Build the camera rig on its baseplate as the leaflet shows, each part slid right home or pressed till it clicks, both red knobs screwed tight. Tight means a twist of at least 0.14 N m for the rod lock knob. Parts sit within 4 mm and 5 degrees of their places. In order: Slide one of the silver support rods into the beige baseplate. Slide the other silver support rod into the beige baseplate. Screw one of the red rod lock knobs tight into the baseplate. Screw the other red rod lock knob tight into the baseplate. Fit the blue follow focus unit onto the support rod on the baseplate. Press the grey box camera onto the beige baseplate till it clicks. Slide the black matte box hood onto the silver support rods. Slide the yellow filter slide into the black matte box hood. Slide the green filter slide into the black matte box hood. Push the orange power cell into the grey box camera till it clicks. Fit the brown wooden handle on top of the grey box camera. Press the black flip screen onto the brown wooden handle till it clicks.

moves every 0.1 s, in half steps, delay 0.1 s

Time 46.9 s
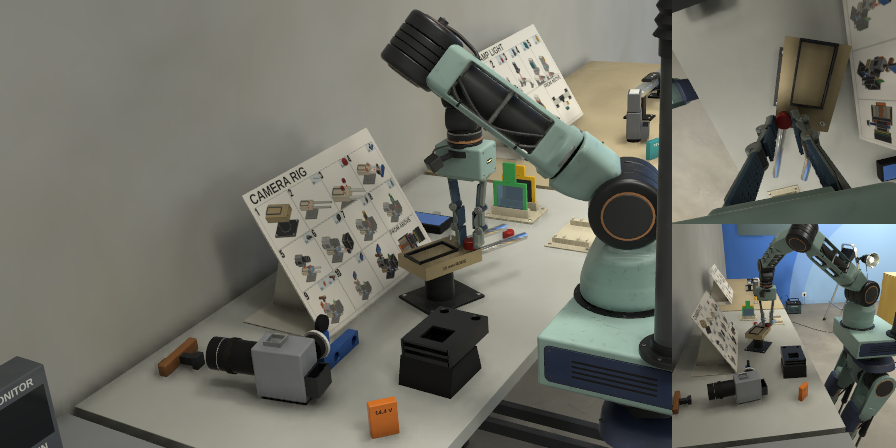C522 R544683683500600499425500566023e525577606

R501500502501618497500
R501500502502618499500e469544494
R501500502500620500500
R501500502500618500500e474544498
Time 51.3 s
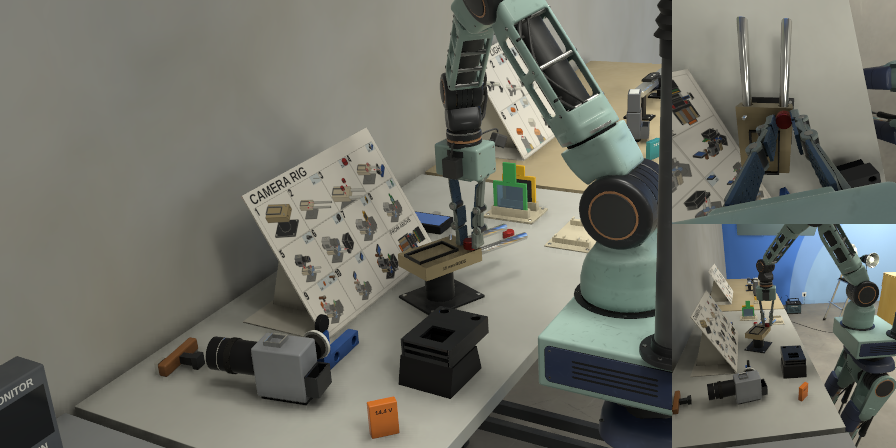C522 R545683683500600499576499435023e554558616

R498502501500600500500e465512487
R498502501502618499500
R498502501502618499500
R500502500500620500500e457520486
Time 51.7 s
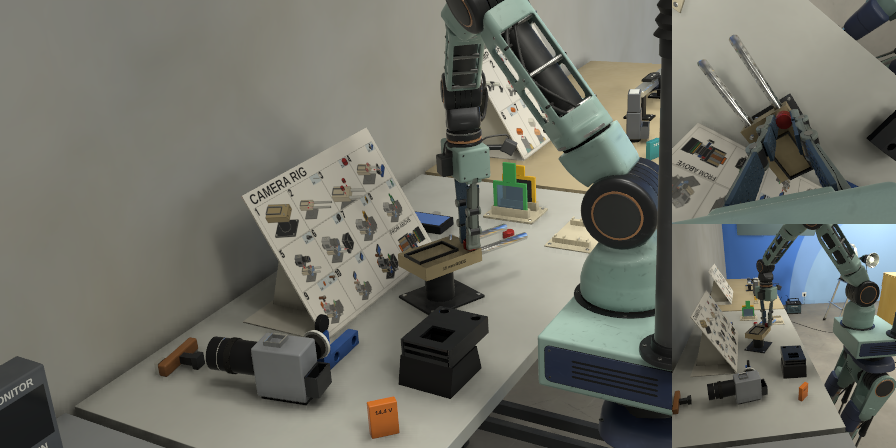C522 R545683683500600500517500401023e548560614

R500502500500620500500
R500502500502618499500
R500502500502618499500e456530484
R500502500500620500500
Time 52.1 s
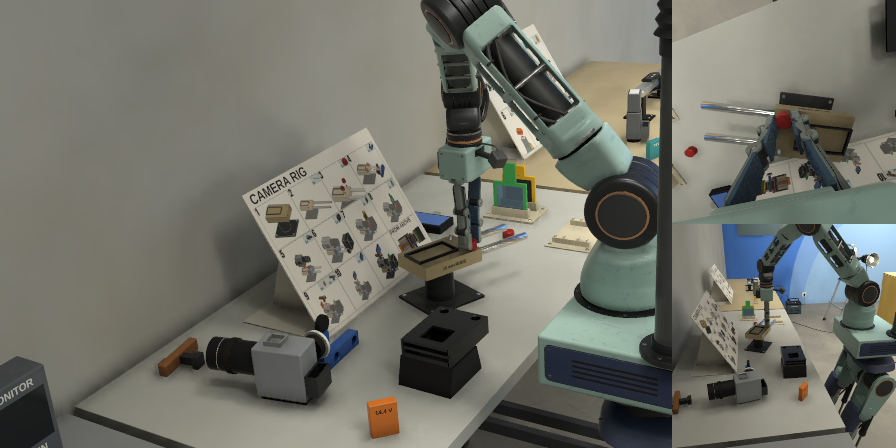C522 R545683683500600500442500418023e540564611

R500502500500618500500e452536486
R500502500500616500500
R500502500501618497500
R500502500499618498500e459542489
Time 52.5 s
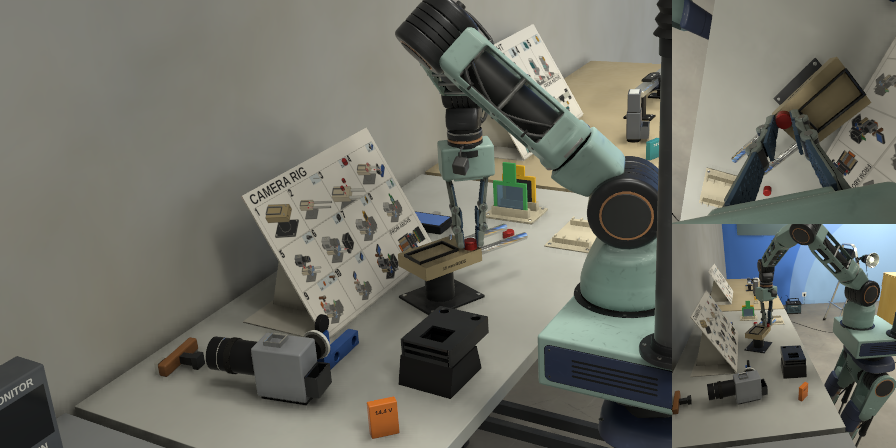C522 R544683683500600500400500505023e530571608

R500502500500620500500
R500502500502618499500e462544490
R500502500502618499500
R500502500500618500500e467546493
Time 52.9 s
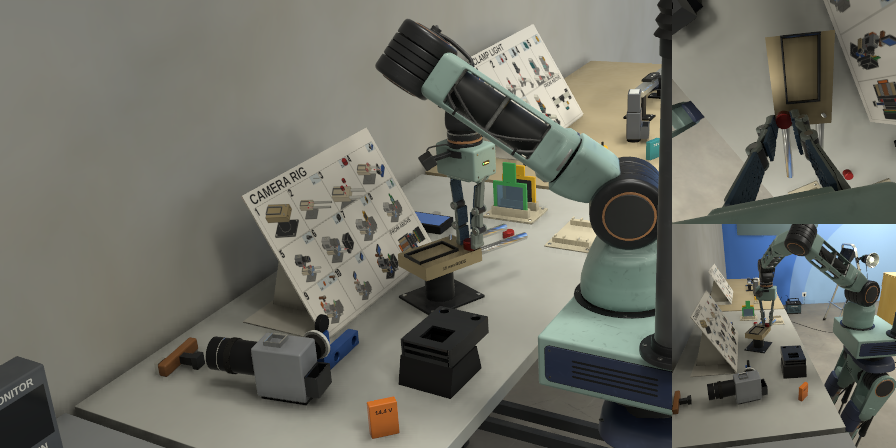C522 R544683683500600500442500581023e522580605

R500502500500616500500
R500502500499618498500
R501502502500618500500e474544498
R501502502500620500500
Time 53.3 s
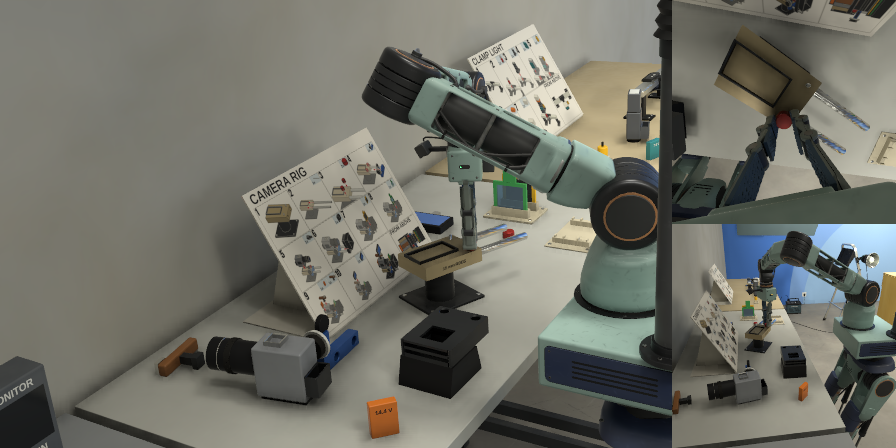C522 R544683683500600499526501597023e516589604

R499502503499620498500
R499502503501620497500e480542499
R499502503502608499511
R501502502502568499500
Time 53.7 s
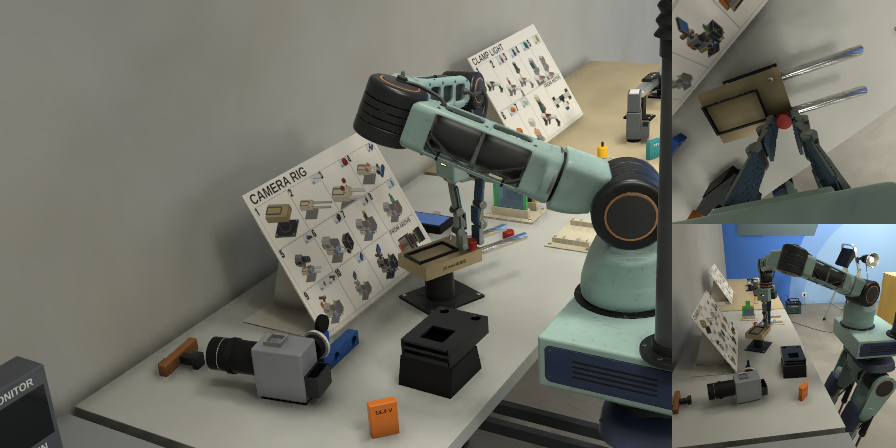C522 R544683683500600499591500540023e511597604

hold
R500500500500504500500
R500502500500492500500e498504501
R500502500500450500500e503492501
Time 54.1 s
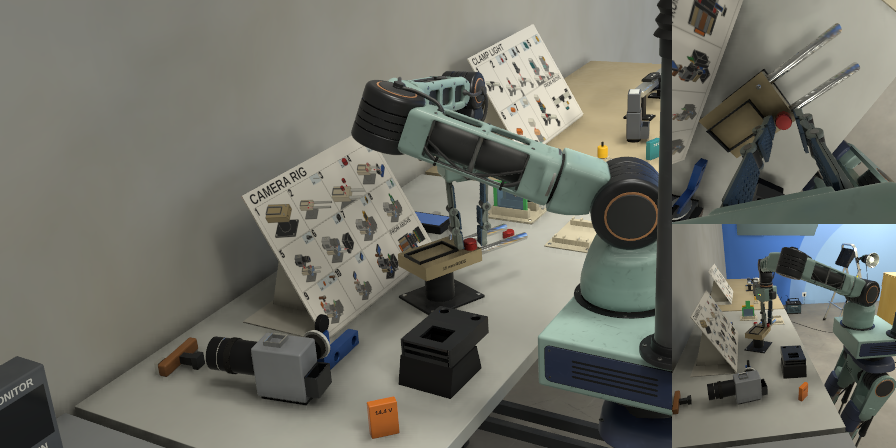C522 R544683683500600500598500522034e510600604

R499502498500406500500
R501502497499386498500e516466502
R502502499499382498500
R500502500500380500500e520464501
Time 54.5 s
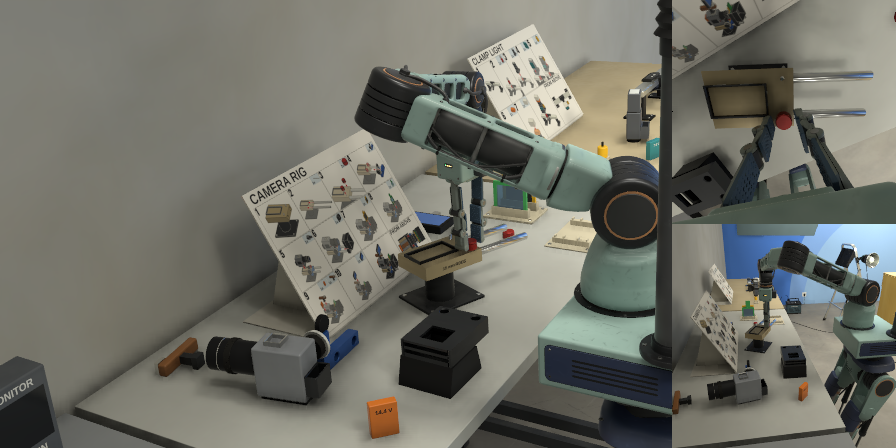C522 R544683683501600500561500579034e512595604

R500500500500380500500
R502498499500384500500e524460503
R500498500500382500500
R500500500500384500500e528460505
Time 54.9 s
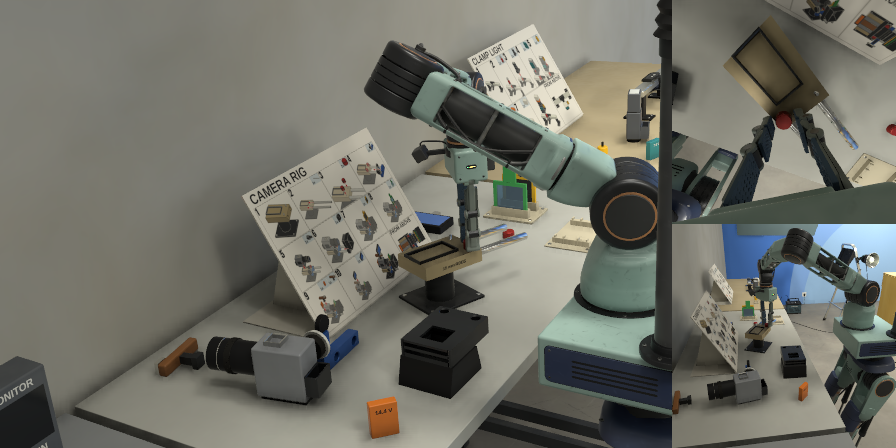C522 R544683683500600500476500597034e517586605

R500500500500384500500
R500500500500380500500e533462509
R500498500500382500500
R500500500499382498500
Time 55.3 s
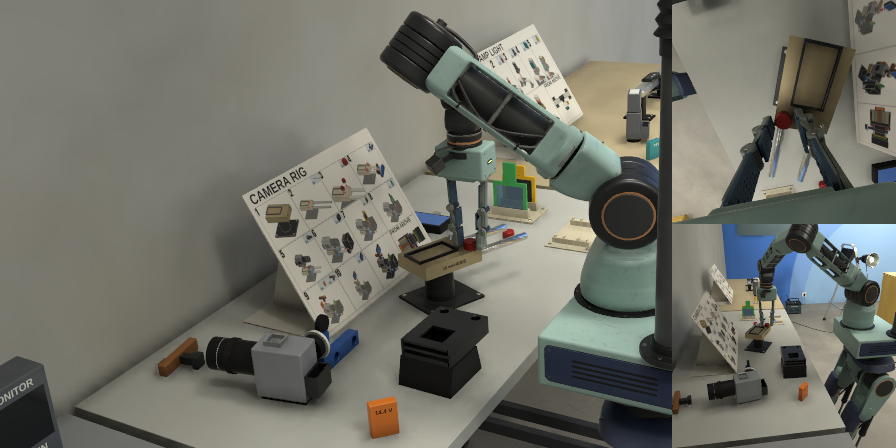C522 R545683683500600500409500542034e524577606

R499502498499382498500e537466512
R499502498498384501500
R501502497500384500500e539470512
R502502499500382500500
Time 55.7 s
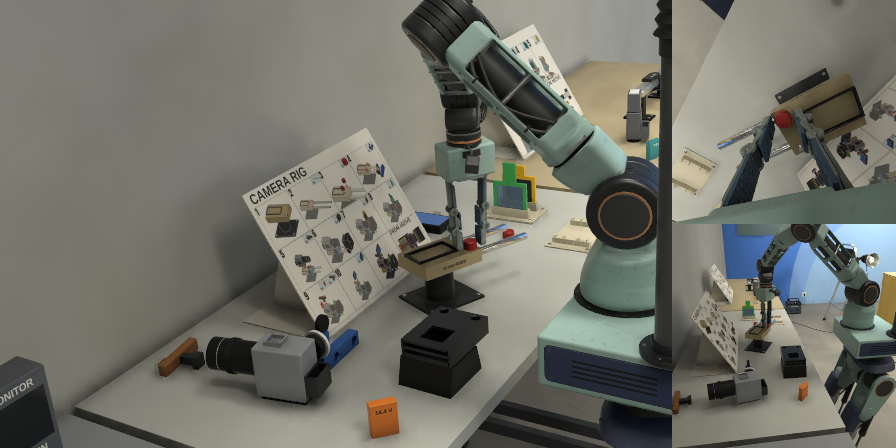C522 R544683683500600499406500467034e533569609

R501502497500382500500
R501502497500382500500e539474512
R500500500501384502500
R498500501500384500500
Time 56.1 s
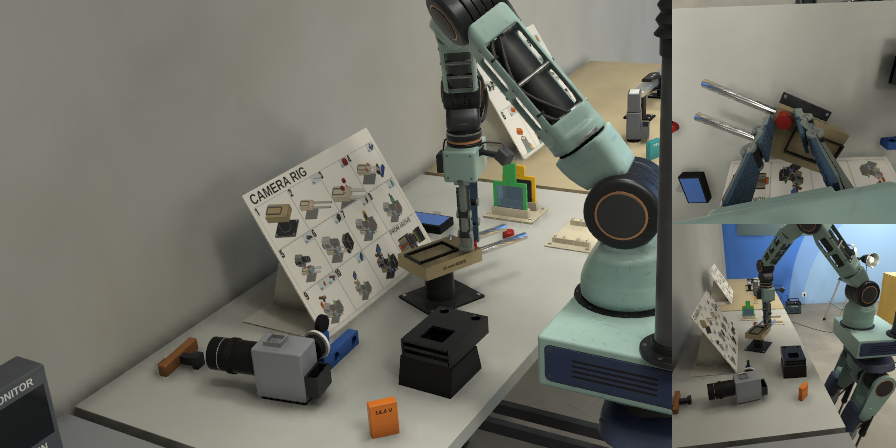C522 R545683683500600499478499403034e542563612

R501498502500384500500e537484512
R500498500500384500500
R499500498500392500466
R500500500501430502500
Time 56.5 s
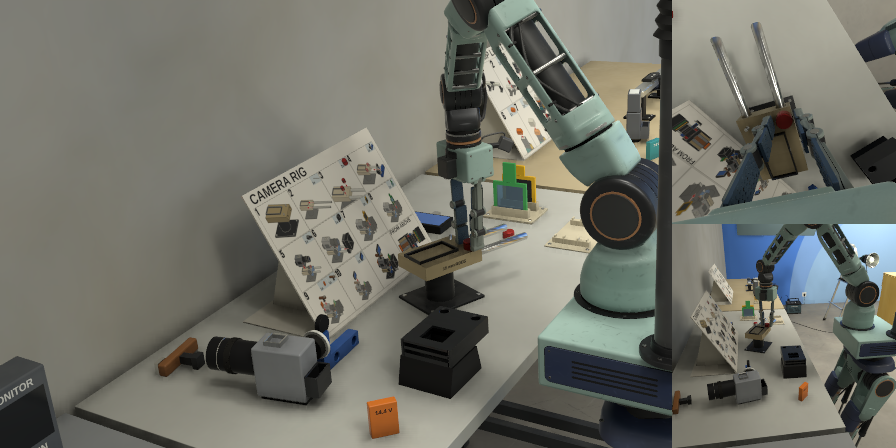C522 R544683683501600500561499420034e550559614

R500500500
R498500501500498500500
hold
R498500501500500500500
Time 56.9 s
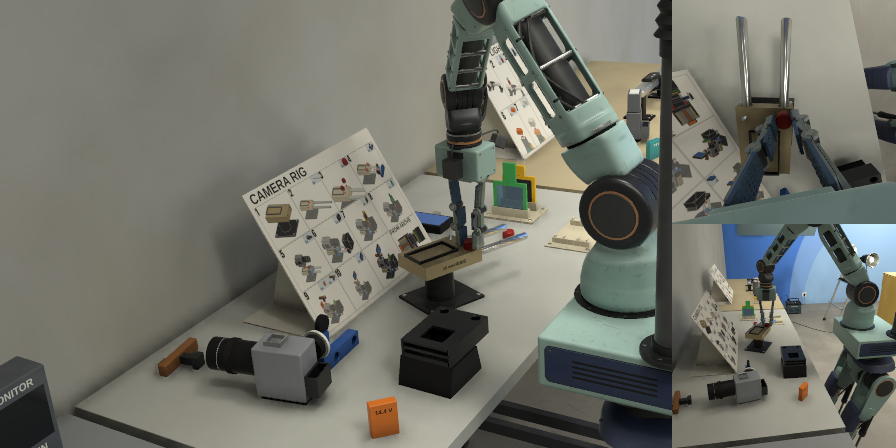C522 R545683683500600500576499435024e554558616

hold
hold
R498500501500550500500e478506493
R498500501500600500500
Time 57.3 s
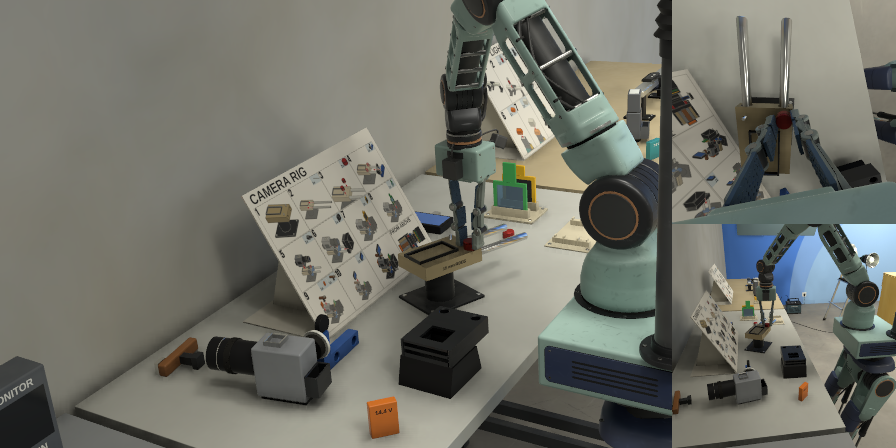C522 R545683683500600500573500431024e553558616

R498500501500616500500
R498500501500616500500e458520485
R500500500500620500500
R500500500502618499500
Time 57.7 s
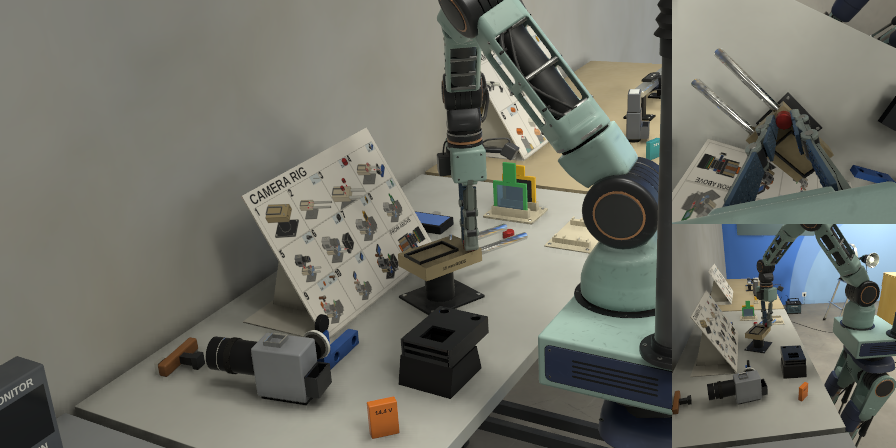C522 R545683683500600500494500400024e546561613

R500500500500616500500e454526485
R501500502500616500500
R500500500501618497500
R500500500499618498500e457536486
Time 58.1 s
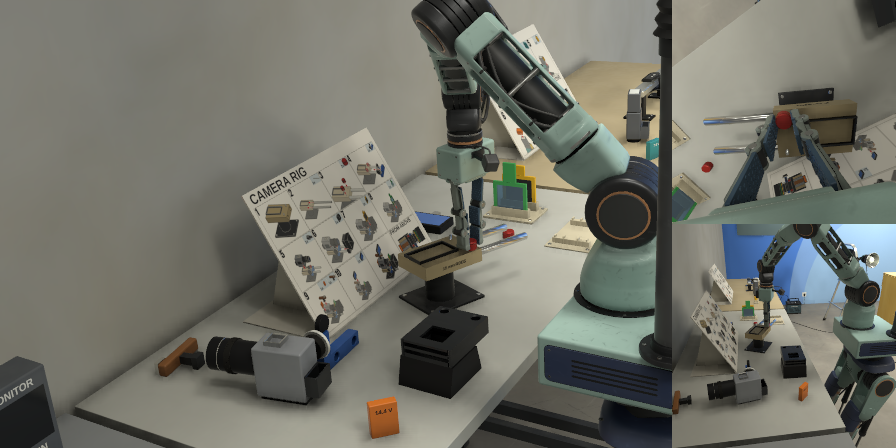C522 R545683683500600500419499441024e537566610

R500500500500616500500
R500500500502618499500e457540486
R500500500502618499500
R500500500499618498500
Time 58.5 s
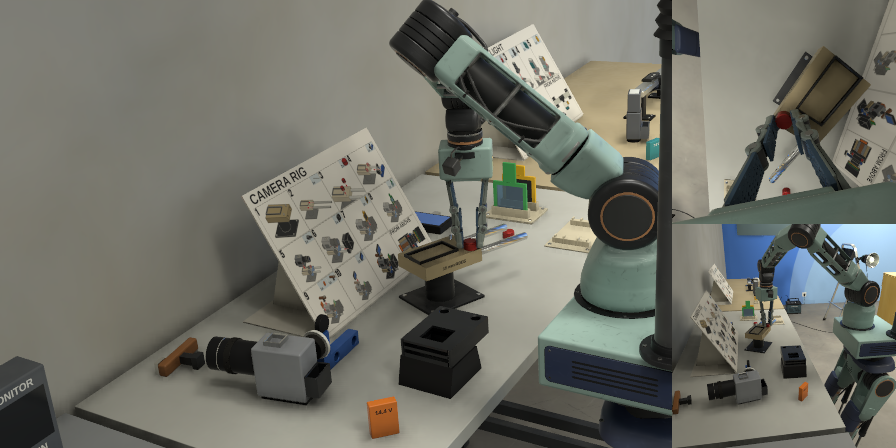C522 R544683683499600500403499526024e528574607

R500500500501616497500e461544492
R500500500502616499500
R500500500499616498500e467546493
R501500502500618500500
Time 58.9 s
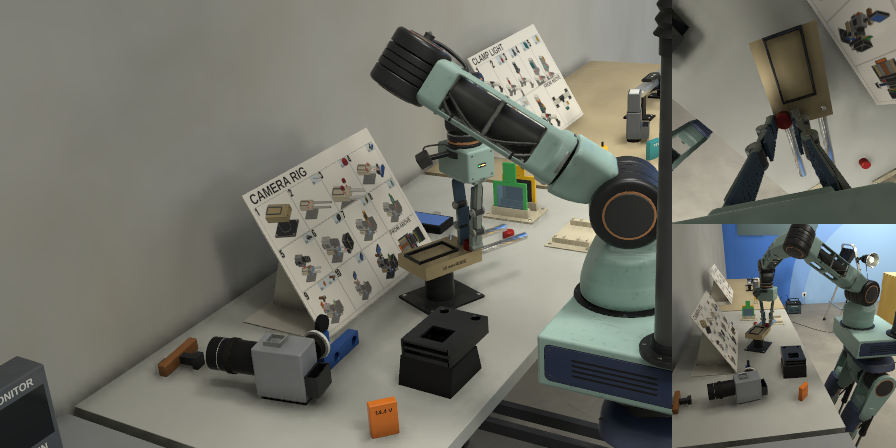C522 R544683683500600500459500591024e520582605

R501500502502616499500e473544496
R499500503499616498500
R499500503500618500500e477542498
R501500502502610499500
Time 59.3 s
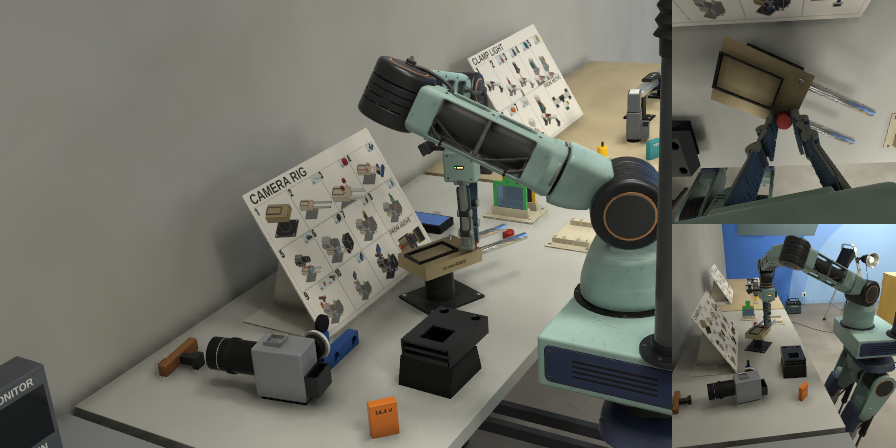C522 R544683683500600499544501590024e514591604

R503500501502570499500
hold
hold
hold
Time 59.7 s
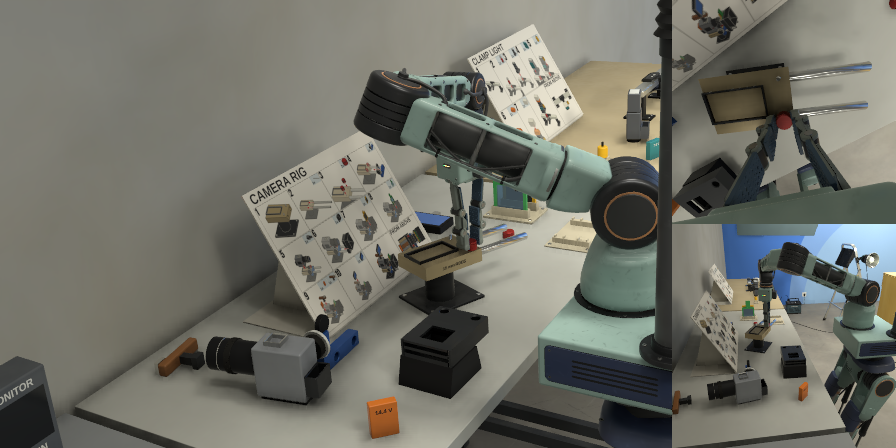C522 R544683683500600500576500565023e512596604

R501502502500550500500
R501502502500592500500e486534500
R500502500500572500500
R502502499
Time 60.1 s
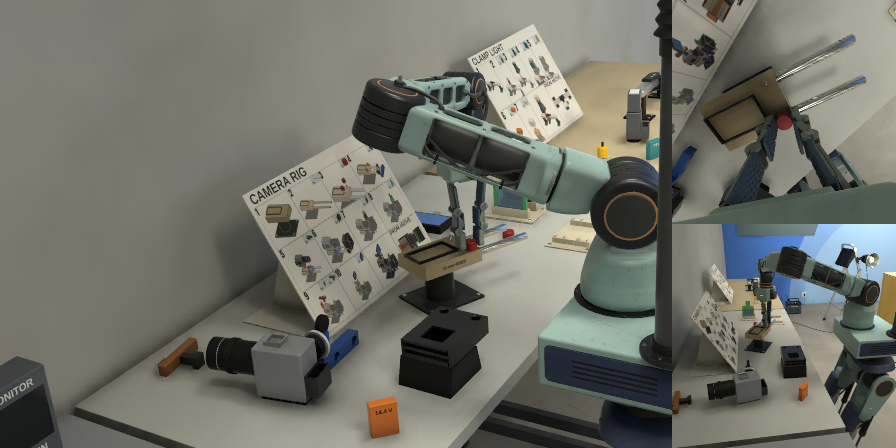C522 R544683683500600499593501537024e511599604

hold
R502500499499502498500
hold
hold
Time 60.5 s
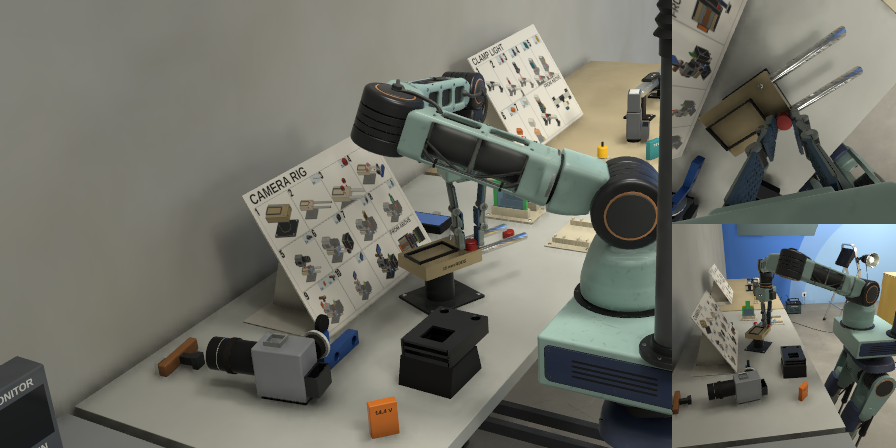C522 R544683683500600499597500525024e510601604

R502500499500534500500
R502500499500562500500
R500500500502546499500
hold
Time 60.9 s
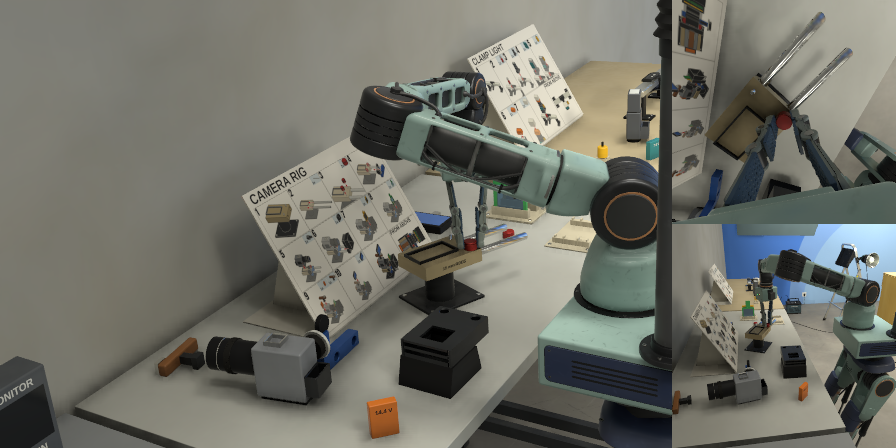C522 R544683683500600499600500499023e510602604

R500500500500504500500
hold
hold
R500500500500500500511
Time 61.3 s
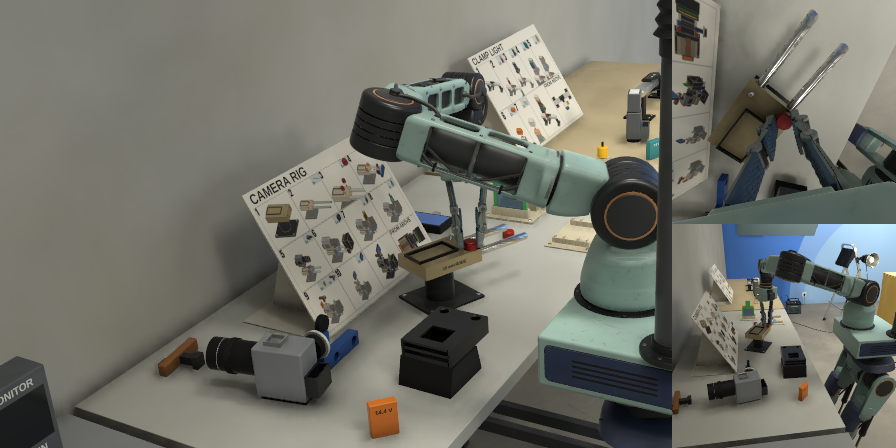C522 R544683683500600500600500496023e509602604

hold
hold
hold
R498502501500494500500
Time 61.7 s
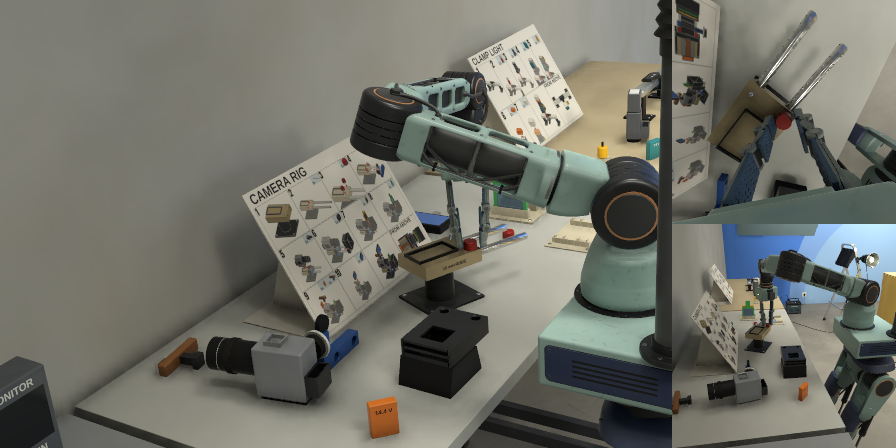C522 R545683683500600500600500496033e509602604

R500502500500452500500e503494501
R500502500499408498500
R499504498499390498500e512472499
R501504497499384498500
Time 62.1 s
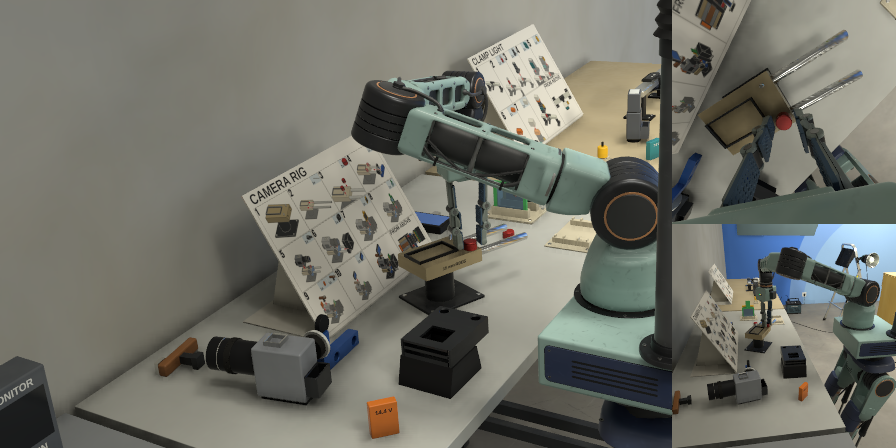C522 R544683683500600500592500540034e510600604

R501504497500386500500e516466502
R503504498500392500466
R502502499499434498500
R500500500499476498500
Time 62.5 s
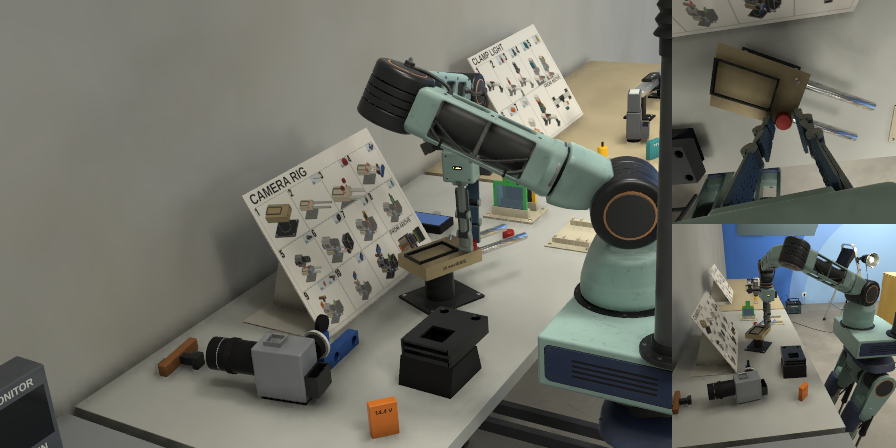C522 R545684683500600500535500594029e514592604

hold
hold
hold
hold
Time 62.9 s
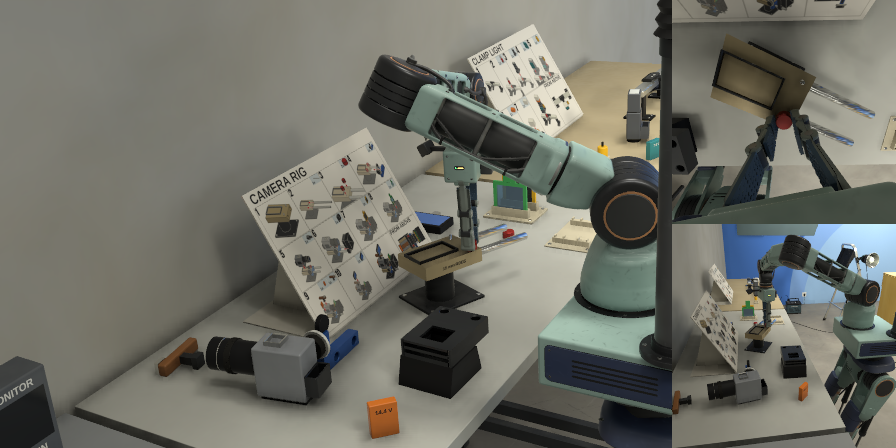C522 R544684683501600499531501595023e514591604

hold
R501500502501550502500e489520498
R501500502503592501500
R499500503502570499500
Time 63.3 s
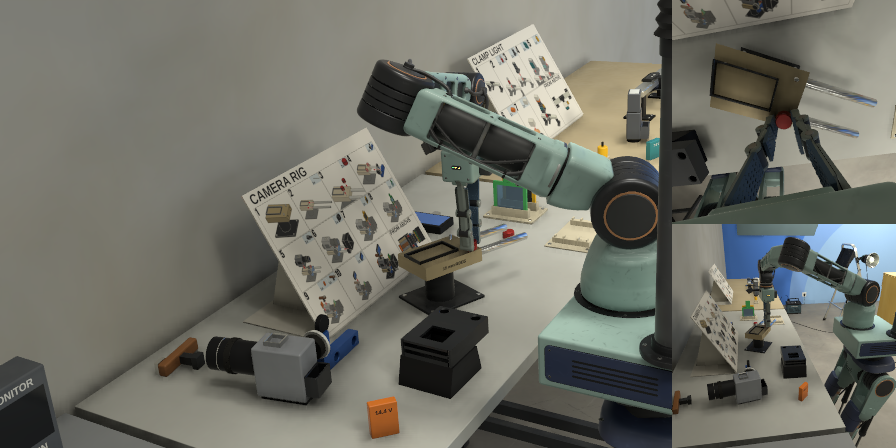C522 R544684683500600499552501585024e514593604

R499500503500528500500
hold
hold
R500500500500500500500
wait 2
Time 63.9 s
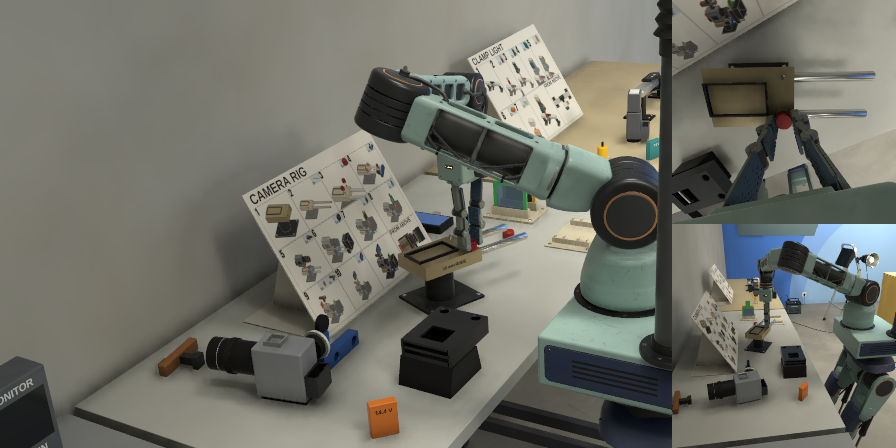C522 R544684683500600499569500573023e512595604

hold
R500500500500500500514
hold
hold
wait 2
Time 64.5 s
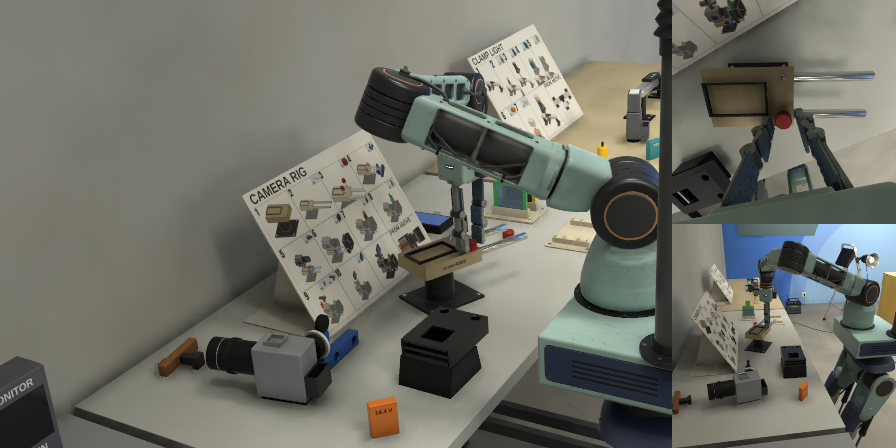C522 R545684683500600499569500573037e512595604

hold
R498474501500502500500
R501446504500498500500
R507434514500474500500
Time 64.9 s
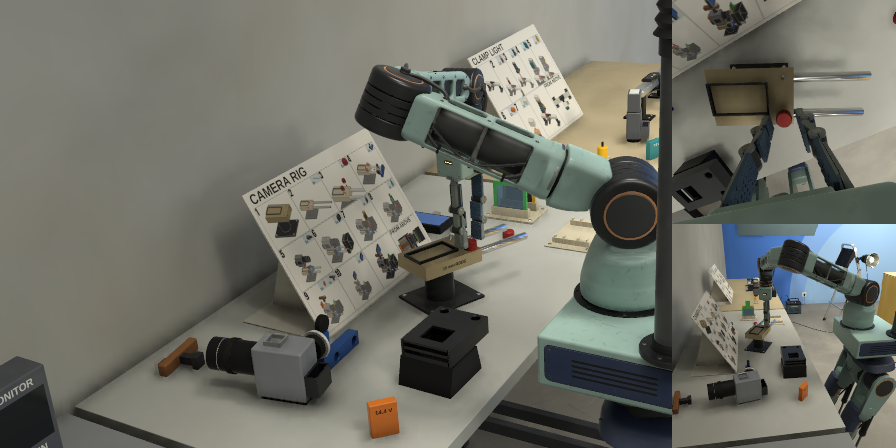C522 R544680683500600499569500573037e513594604

R512440528500450500500e525464519
R518466545500438500500e527474537
R524492554500434500510e530484552
R524508554500434500500e530490555
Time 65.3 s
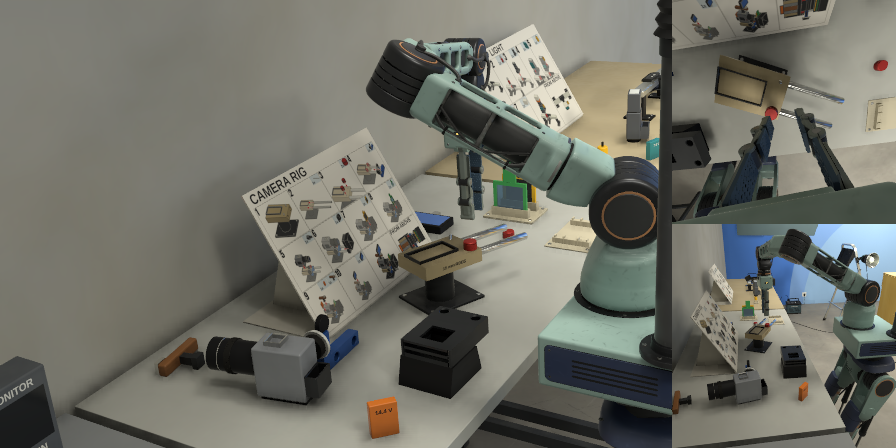C522 R547670690501600499537500593037e518587608

R523510552500434500500e528492553
R521512549501434502500e528494549
R520514547501434502500e527496544
R518512545500434500500e528498542
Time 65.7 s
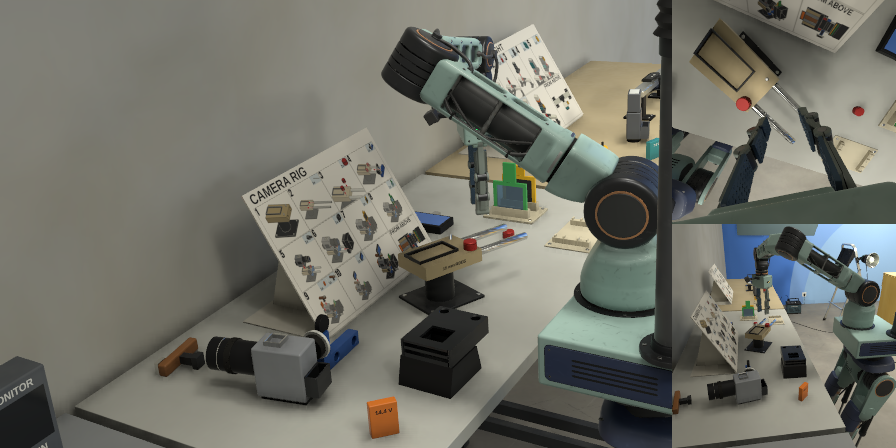C522 R552672701500600499488501599047e524585619

R517510544502434499500e529498540
R519510543503434501500e528500539
R519512543501434502500
R519512543500434500500
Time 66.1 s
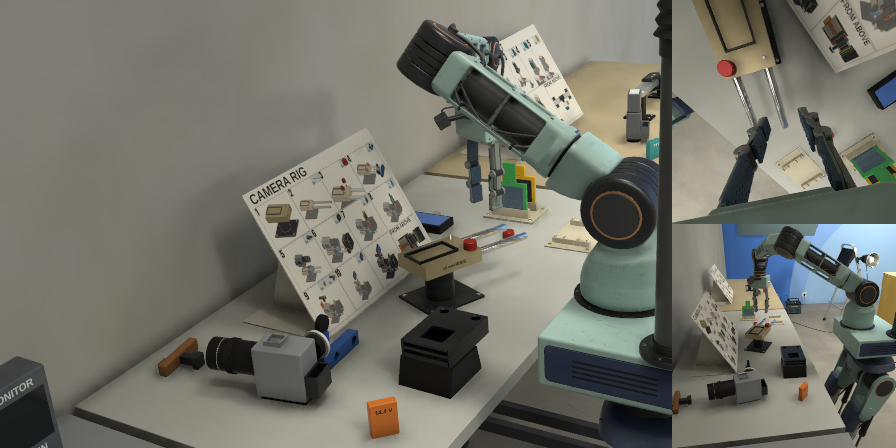C522 R556675711500600499442501581047e531585629

R519512543500432500500
R518510541501434502500
R519510543503434501500e529510536
R518512545503434501500e526514535
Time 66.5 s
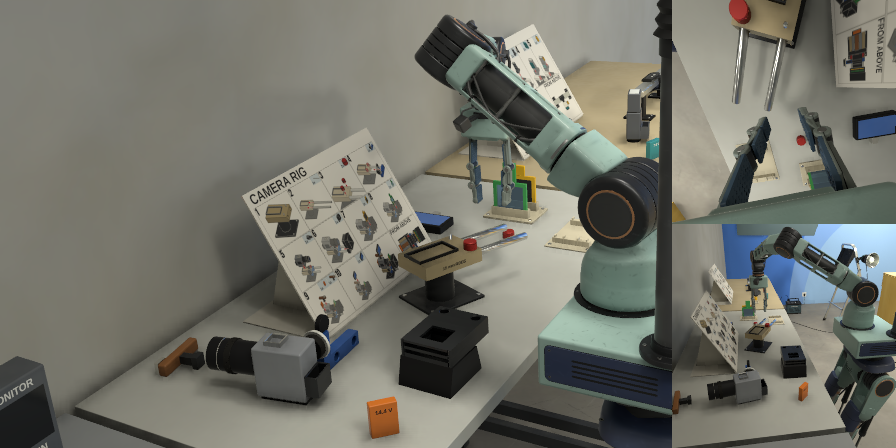C522 R560677720500600499409500542047e538586638

R517512544500434500500e532514537
R520512544500434500500e536514536
R520512544501434502500e536518536
R518512545503436501500
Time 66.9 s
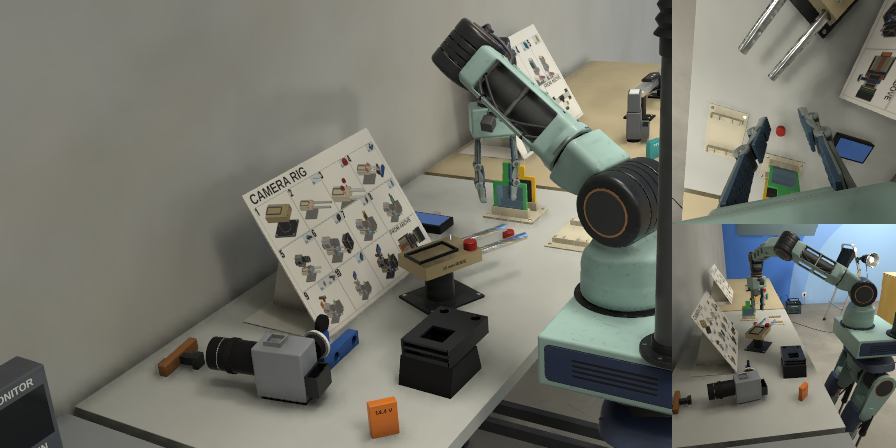C522 R565680730500600499400500493047e545590646

R520512547502436499500
R522518550500434500500
R523524552501434502500
R521538546503434501500
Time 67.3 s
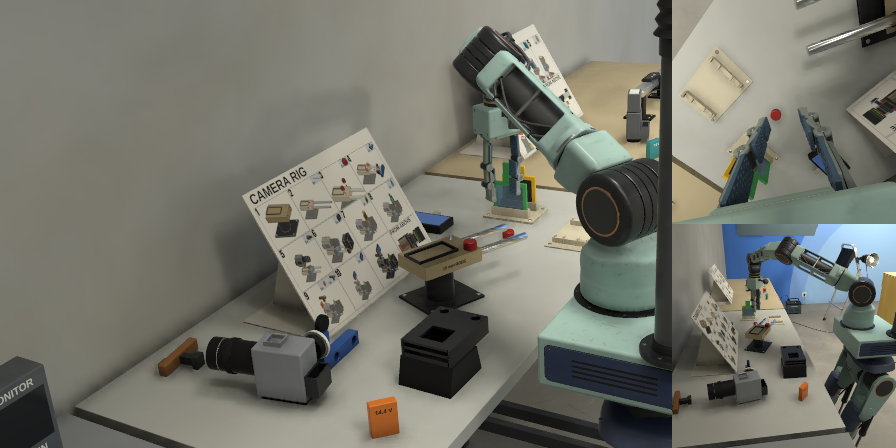C522 R568682739500600499412500452047e555595655

R516550538503438501500
R508558523500454500500
R504554509500474500500e502534511
R499532503503488501500
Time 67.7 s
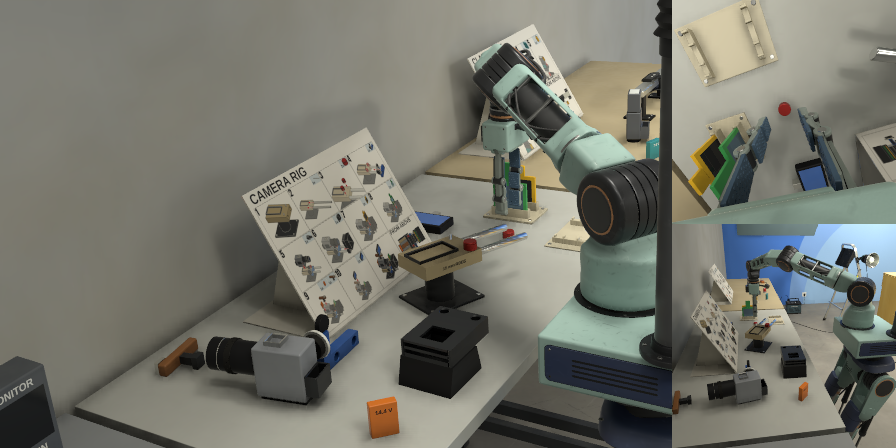C522 R572694747500600499443499418047e563605663

hold
hold
hold
R497514499
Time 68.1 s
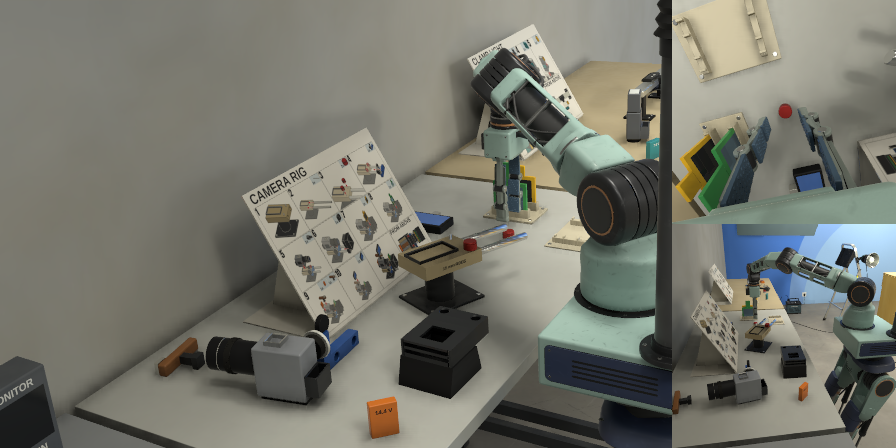C522 R572697748500600500446500416047e562607663

R496528498
R498536497
R499536498
R500534500
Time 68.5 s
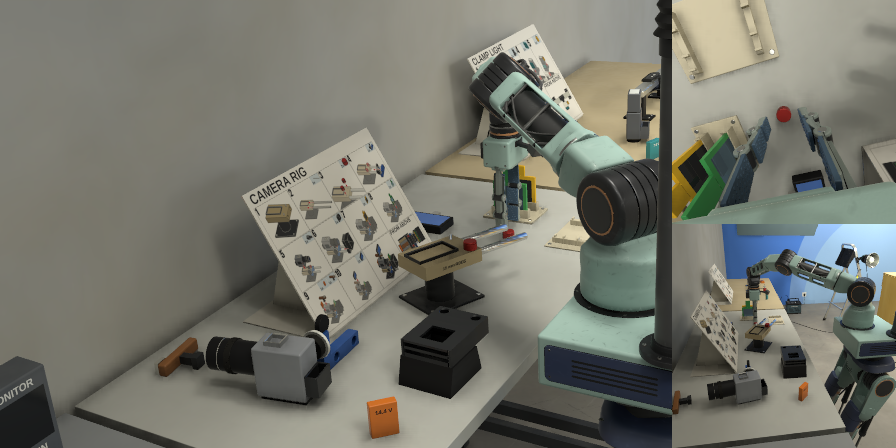C522 R571703747500600500446500416047e561609663

R500528500
R500516500500498500500
hold
hold
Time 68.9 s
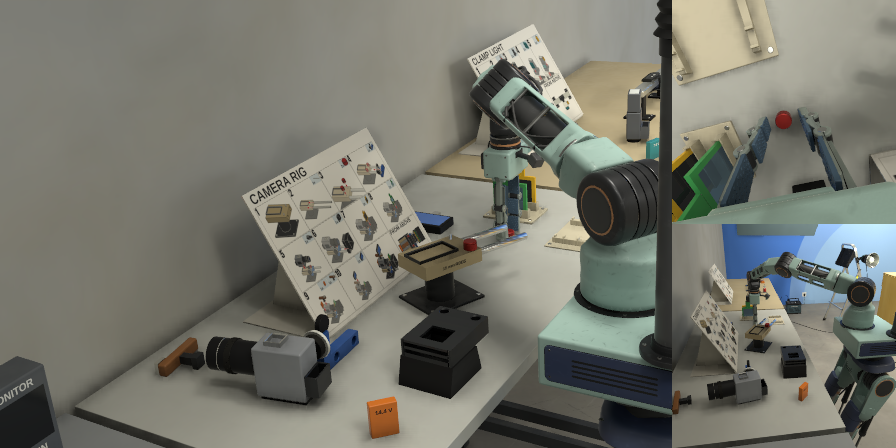C522 R571708747500600500446500416047e562612664

R500500500500500500460
R500500500500500500460
R500500500500500500460
R500500500500500500464
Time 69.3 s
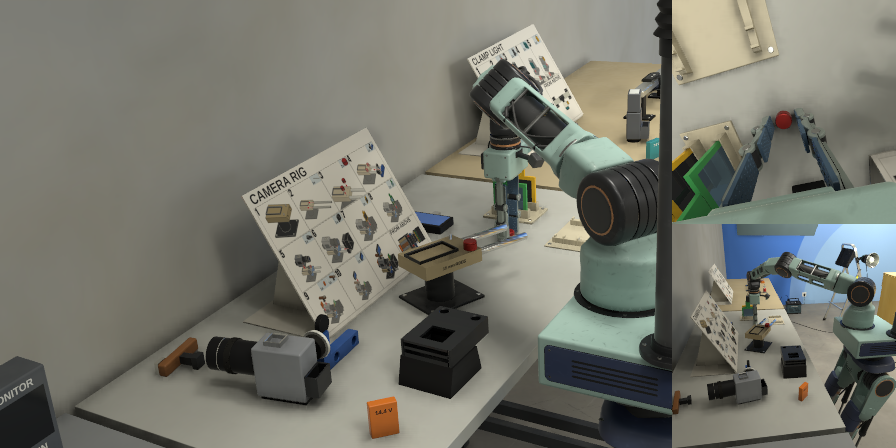C522 R571708747500600500446500416030e562612664

hold
hold
hold
hold
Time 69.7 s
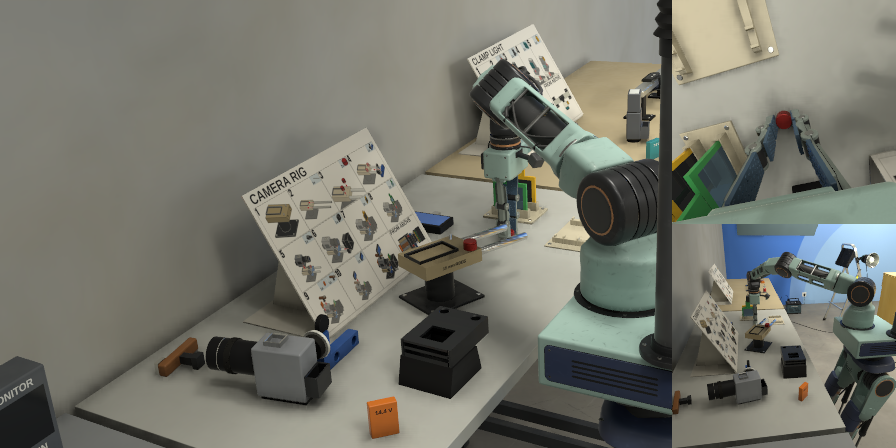C522 R571708747500600500446500416023e562612664

R500476500
R499450498500498500500
R491428487500484500500
R481420472499468498500
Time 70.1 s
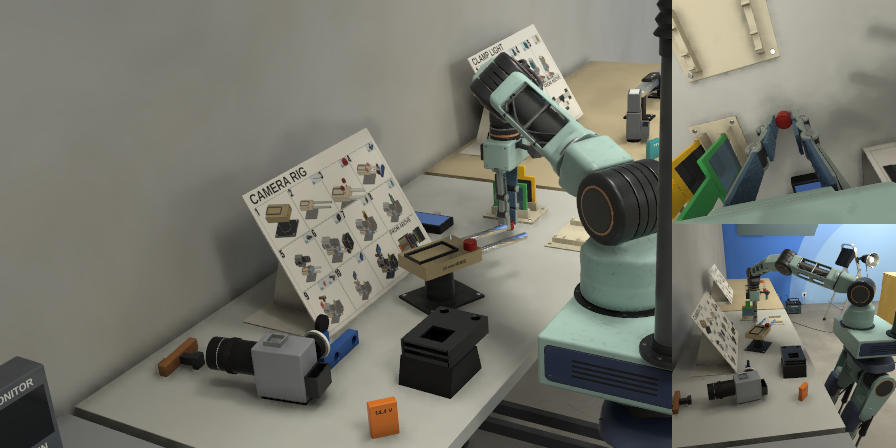C522 R571701747500600500448500415023e562609663

R466428453499458498500e463430455
R455444436497450499500e458426444
R450454425497444499500e460424437
R450458425499442498500e469428436
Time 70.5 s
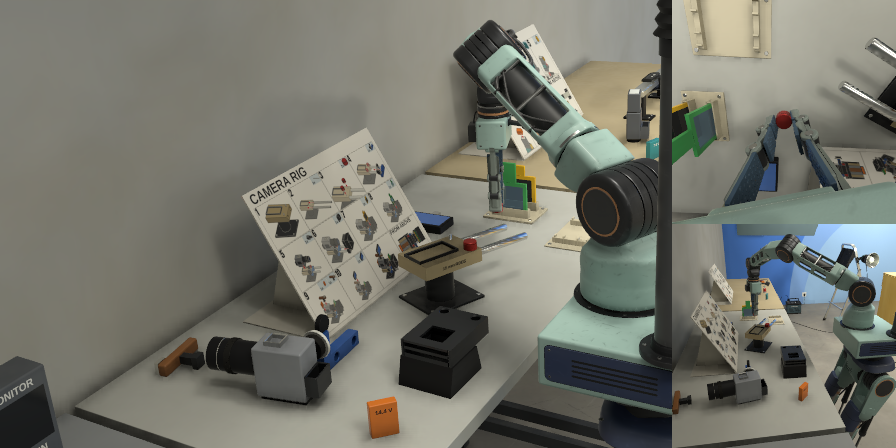C522 R563686736500600500480500402023e555593654

R448460426499440498500e478432435
R448460426497438499500e487436437
R448458426497438499500e493438435
R448460426498440501500e498444436
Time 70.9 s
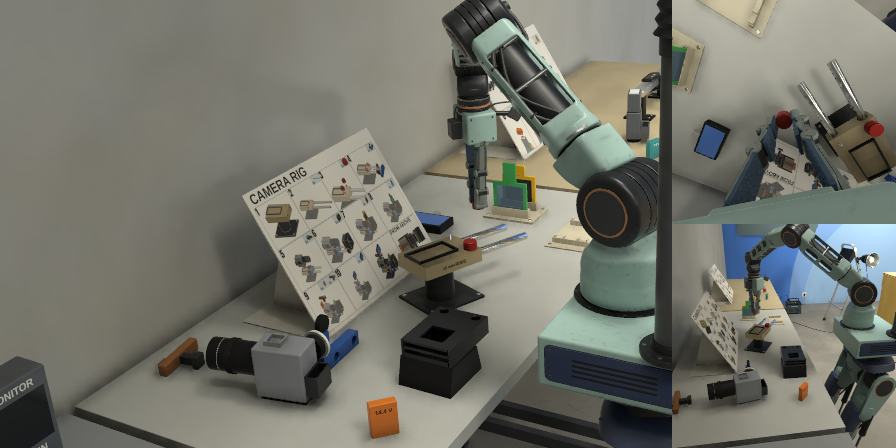C522 R554678721500600500520500402023e549577639

R447460425498442501500
R450464425497446499500
R453484430497452499500
R457512440497460499500
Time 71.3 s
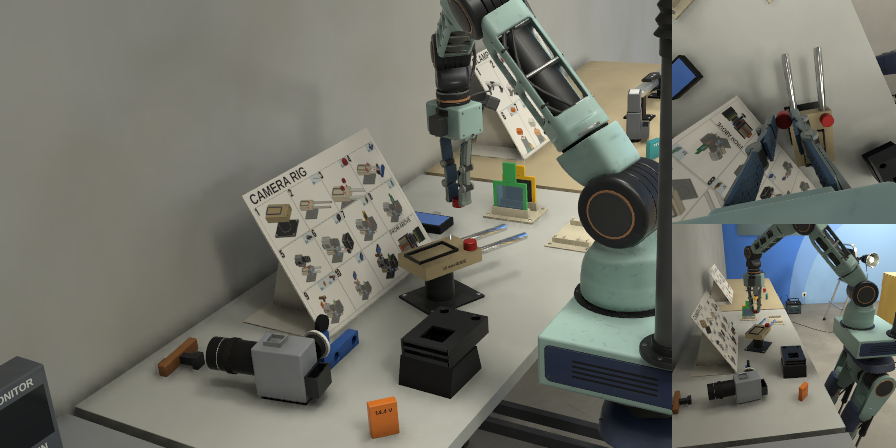C522 R541669703500600500564500423023e550564625

R473536463500474500500
R491546487500486500500
R499532498
hold
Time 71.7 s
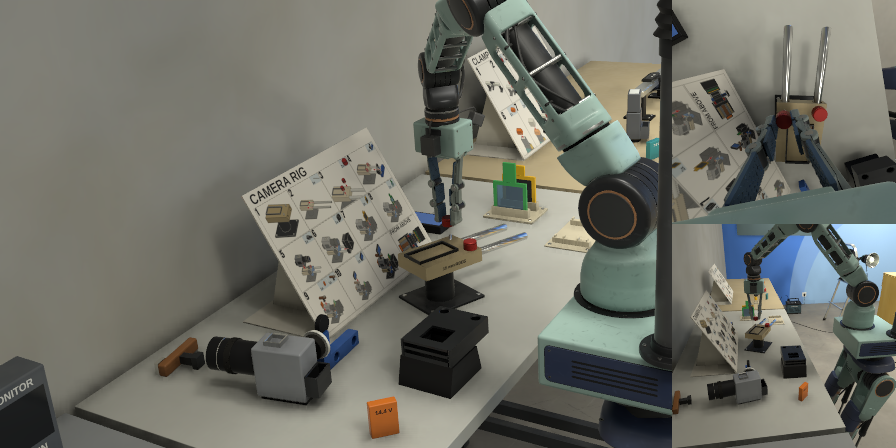C522 R536676696500600500576499435023e550563621

R500500500
hold
hold
R500504500
R500510500
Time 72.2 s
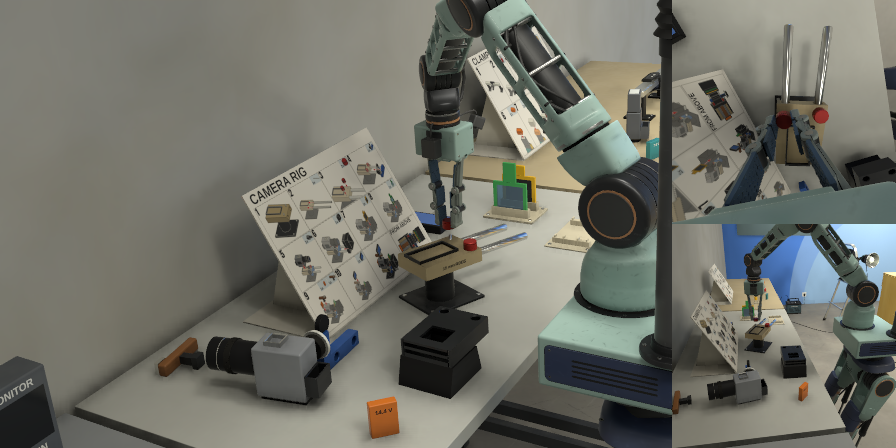C522 R536677696500600500576500435023e549563622

R500512500499498503500e495506503
R502510499
R502510499
R500510500
